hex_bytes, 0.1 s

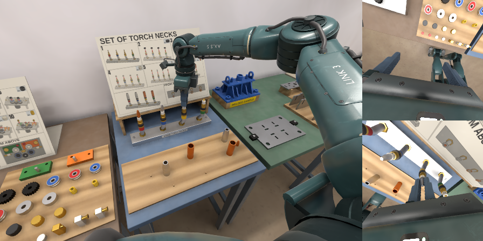R 13 356 521, 0 100 0, 27 0 96, 11. L -448 247 28, 0 100 0, 91 0 41, 110. Base. Head -24 41. Camera 1314, 0 65 76, 100 0 0

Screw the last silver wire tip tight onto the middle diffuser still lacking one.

800800800800800800C47800800800800800800000800800800800800
